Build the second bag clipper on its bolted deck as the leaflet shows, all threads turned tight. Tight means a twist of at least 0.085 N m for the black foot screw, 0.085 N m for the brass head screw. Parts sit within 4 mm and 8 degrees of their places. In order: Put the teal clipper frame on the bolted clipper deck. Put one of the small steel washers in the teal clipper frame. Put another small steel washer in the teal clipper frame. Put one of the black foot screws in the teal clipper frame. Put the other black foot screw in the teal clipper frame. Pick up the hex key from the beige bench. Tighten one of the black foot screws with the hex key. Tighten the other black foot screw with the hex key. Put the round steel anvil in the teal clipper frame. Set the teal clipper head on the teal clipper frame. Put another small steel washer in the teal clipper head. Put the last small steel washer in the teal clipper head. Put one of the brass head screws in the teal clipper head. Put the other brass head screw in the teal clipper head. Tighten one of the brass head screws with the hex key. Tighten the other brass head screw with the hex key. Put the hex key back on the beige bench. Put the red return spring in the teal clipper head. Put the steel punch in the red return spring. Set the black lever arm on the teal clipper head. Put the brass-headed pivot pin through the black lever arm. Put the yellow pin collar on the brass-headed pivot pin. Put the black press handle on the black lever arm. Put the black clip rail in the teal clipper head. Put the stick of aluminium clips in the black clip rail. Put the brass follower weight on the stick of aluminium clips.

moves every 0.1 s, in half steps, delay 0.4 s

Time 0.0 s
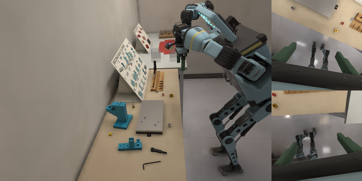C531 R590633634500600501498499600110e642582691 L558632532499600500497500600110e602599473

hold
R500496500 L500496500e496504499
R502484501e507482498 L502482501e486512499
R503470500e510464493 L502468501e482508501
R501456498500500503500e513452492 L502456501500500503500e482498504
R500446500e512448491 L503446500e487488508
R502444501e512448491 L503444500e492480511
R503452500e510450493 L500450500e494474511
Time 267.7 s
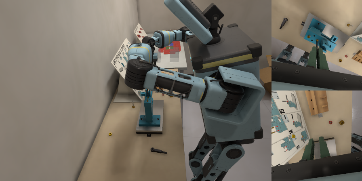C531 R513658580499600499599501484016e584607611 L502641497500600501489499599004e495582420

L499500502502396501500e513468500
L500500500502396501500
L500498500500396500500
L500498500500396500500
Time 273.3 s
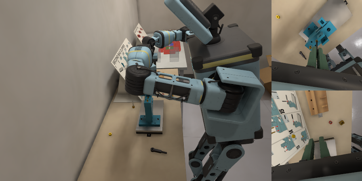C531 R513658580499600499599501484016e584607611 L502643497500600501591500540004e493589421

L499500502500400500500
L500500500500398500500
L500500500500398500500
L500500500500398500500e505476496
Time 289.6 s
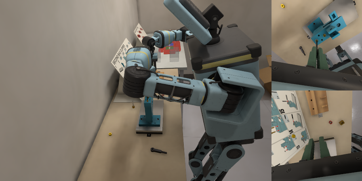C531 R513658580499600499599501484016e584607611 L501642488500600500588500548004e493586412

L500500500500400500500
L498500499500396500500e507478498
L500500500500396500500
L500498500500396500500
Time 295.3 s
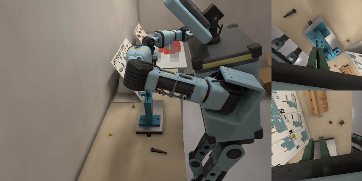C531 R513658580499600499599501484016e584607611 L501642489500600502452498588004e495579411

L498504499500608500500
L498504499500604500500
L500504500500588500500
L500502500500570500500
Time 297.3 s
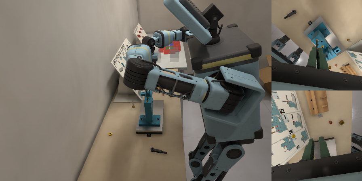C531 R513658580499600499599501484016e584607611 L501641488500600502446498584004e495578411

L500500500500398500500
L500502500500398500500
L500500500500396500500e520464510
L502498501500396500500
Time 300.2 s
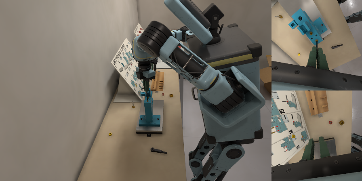C531 R513658580499600499599501484016e584607611 L501642489497600501554502416004e512552421

L500504500501608498500
L500504500501606498500e478532483
L500504500501606498500
L500504500500606500500
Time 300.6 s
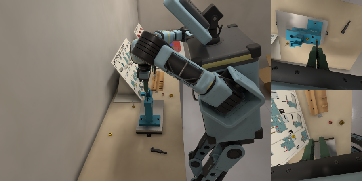C531 R513658580499600499599501484016e584607611 L501642489497600502480501402004e506559417

L500504500500606500500
L500504500500606500500
L500504500501606498500e486528492
L501504498501606498500
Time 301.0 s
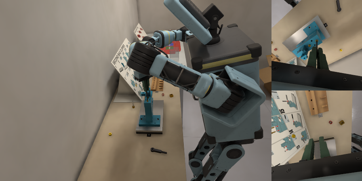C531 R513658580499600499599501484016e584607611 L501642489498600503412500453004e501566413

L501504498500606500500
L500504500500606500500
L498504499500606500500e491526498
L498504499500606500500
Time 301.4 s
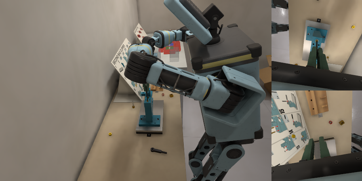C531 R513658580499600499599501484016e584607611 L501642489499600503402499519004e497573412

L498504499500606500500
L498504499500606500500
L498504499500606500500e493518502
L498504499500606500500
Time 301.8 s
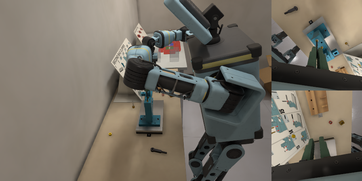C531 R513658580499600499599501484016e584607611 L501642489500600502452498588004e495578411

L498504499500606500500
L498504499500602500500
L498504499500588500500e498512503
L500502500500570500500
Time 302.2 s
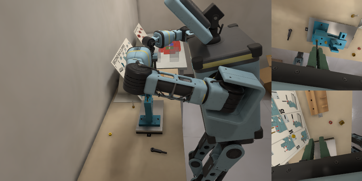C531 R513658580499600499599501484016e584607611 L501643488501600502528498596004e493583411

L500496500500540500500
L500490500500508500500
L500488500500460500500
L500494500500418500500
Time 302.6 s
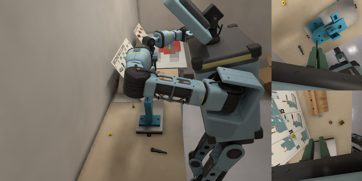C531 R513658580499600499599501484016e584607611 L501643488500600501581499559004e492587412

L500500500500400500500
L498500499500396500500e507478498
L500500500500396500500
L500500500500396500500
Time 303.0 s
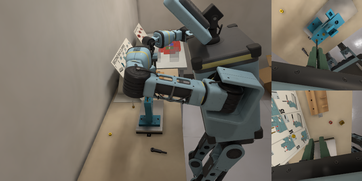C531 R513658580499600499599501484016e584607611 L501641488500600500590500543004e493586412

L500502500501396498500
L500500500500396500500e507476498
L500500500500396500500
L499500502500398500500
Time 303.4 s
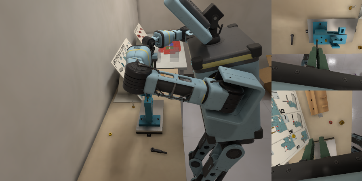C531 R513658580499600499599501484016e584607611 L501641488500600501538499592004e494582411

L500498500500396500500e512472501
L500500500500396500500
L500500500501396498500
L500500500501398498500e513472502
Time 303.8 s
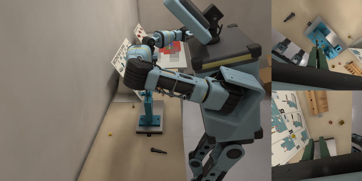C531 R513658580499600499599501484016e584607611 L501641488500600502454498589004e495578411

L500500500500396500500
L502500501499396502500
L502500501500396500500
L500498500500396500500e522466511
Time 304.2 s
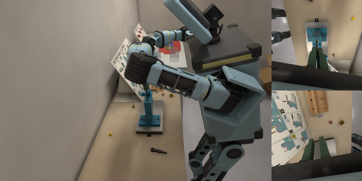C531 R513658580499600499599501484016e584607611 L501641489500600503405499531004e497572411

L498500499500396500500
L500500500500396500500
L500502500500396500500
L500498500500398500500e528464519
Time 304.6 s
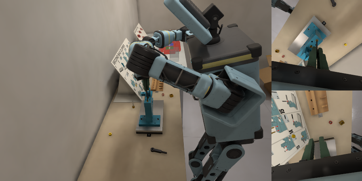C531 R513658580499600499599501484016e584607611 L501641489498600504410500456004e501566413

L500498500500398500500
L500500500500396500500
L500498500500396500500
L500500500498398499500
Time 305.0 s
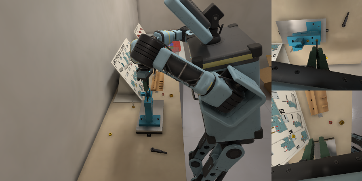C531 R513658580499600499599501484016e584607611 L501641489497600503467502406004e506559416

L500500500500410500500
L500500500500426500500
L500502500500456500500
L500506500
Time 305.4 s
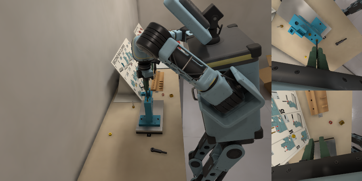C531 R513658580499600499599501484016e584607611 L501641489497600501542502409004e512551420

L498510499
L498510499
hold
L500504500500500500500
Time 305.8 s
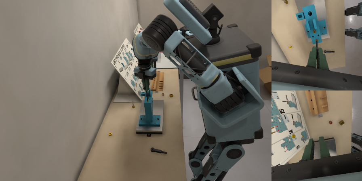C531 R513658580499600499599501484016e584607611 L501641489498600500583502444004e517548424

hold
hold
L500504500500544500500
L500504500500588500500
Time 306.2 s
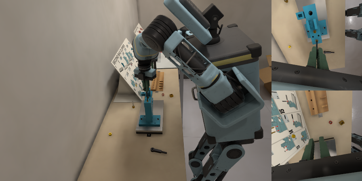C531 R513658580499600499599501484016e584607611 L501642489498600500583502444004e517548425

L500504500501604498500
L500504500501606498500e465530476
L500504500501606498500
L500504500500606500500
L500504500500606500500
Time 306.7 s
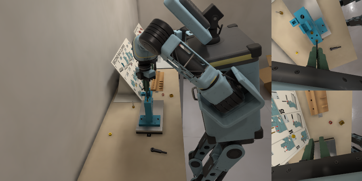C531 R513658580499600499599501484016e584607611 L501642489497600500562502422004e514550422

L500504500500606500500
L500504500501606498500e475534483
L500504500501606498500
L501504498500606500500
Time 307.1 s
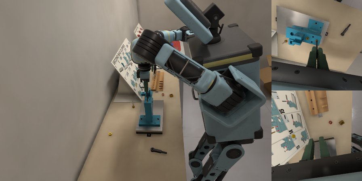C531 R513658580499600499599501484016e584607611 L501643489497600502480501402004e507557418

L501504498500606500500
L500504500500604500500e483530492
L500504500500606500500
L500504500500606500500
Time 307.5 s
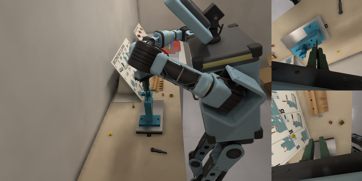C531 R513658580499600499599501484016e584607611 L501643489498600503423501437004e502564414

L500504500500606500500
L500504500500606500500e488526496
L501504498500606500500
L500504500500604500500
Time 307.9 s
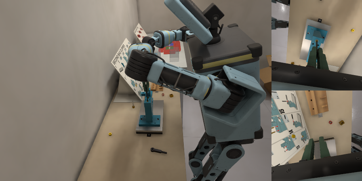C531 R513658580499600499599501484016e584607611 L501643489499600504402499520004e498571412

L498504499500604500500
L498504499500606500500e493522500
L498504499500606500500
L498504499500604500500
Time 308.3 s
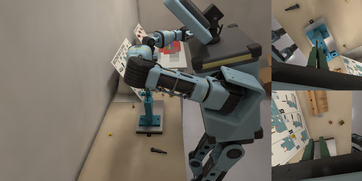C531 R513658580499600499599501484016e584607611 L501643489500600503444498583004e496576411

L498504499500604500500
L498504499500606500500e496516505
L500504500499604502500
L500504500499588502500
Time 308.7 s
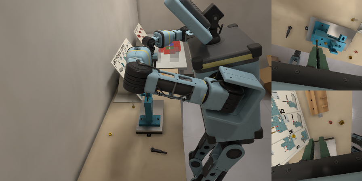C531 R513658580499600499599501484016e584607611 L501643489501600502509498600004e494581411

L498502499500568500500
L498496499500538500500
L500490500500506500500
L500488500500460500500
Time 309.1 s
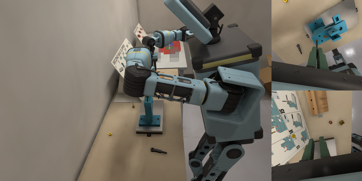C531 R513658580499600499599501484016e584607611 L501643488500600500581500558004e493585412

L500494500500418500500e506480499
L500500500500398500500
L499500502500396500500
L500500500498398499500
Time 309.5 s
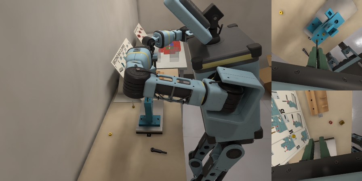C531 R513658580499600499599501484016e584607611 L501642488500600501590500543004e492587412

L500500500501398498500e507476498
L500500500500396500500
L500500500500396500500
L500500500500396500500
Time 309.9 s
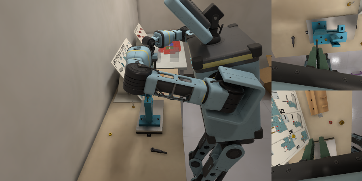C531 R513658580499600499599501484016e584607611 L501641488500600501538499593004e494583411

L500500500500396500500
L500500500500396500500e512470501
L500500500500396500500
L500498500500396500500
